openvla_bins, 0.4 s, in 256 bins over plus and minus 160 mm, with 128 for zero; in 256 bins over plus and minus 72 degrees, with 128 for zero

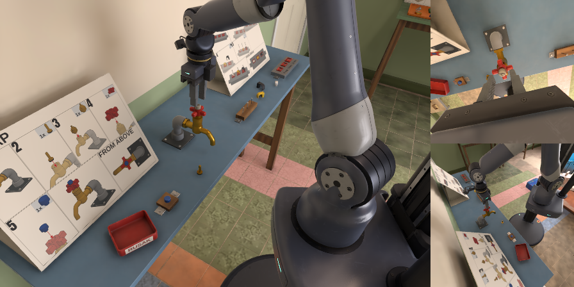R -51 -134 888, -6 75 66, 50 -55 67, 34. Camera 686, 6 -75 -66

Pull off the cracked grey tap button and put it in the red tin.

127 140 138 128 128 128 79
